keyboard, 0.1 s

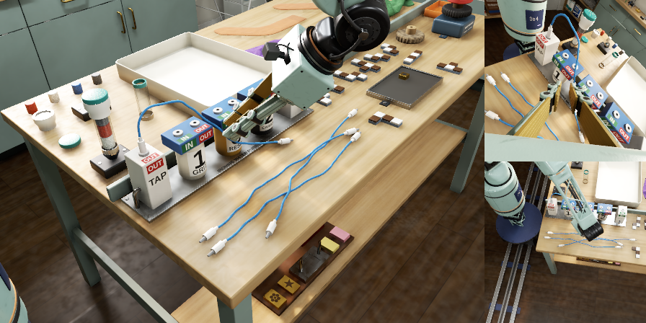R -38 500 772, -64 74 23, 4 -26 96, 23. Camera 641, -3 61 79, 100 5 0

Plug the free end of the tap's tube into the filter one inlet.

> d12 f4 w13 k1 q3 l5
